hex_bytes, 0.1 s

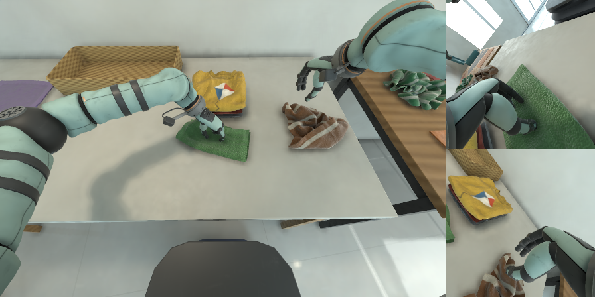R 219 294 351, 0 100 0, -20 0 98, 29, tips 13 19 104, 18 61 105, 3 60 105. L -32 447 310, 0 100 0, -96 0 27, 23, tips 12 -14 105, 13 -64 105, 5 -37 62. Base. Head 0 45. Camera 466, 0 86 51, 100 0 0

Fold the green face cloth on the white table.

800800800800800800A1F8008008008008008008008008008007FF80B800800800C9B8057C17F98078347FA800800800800800800800800
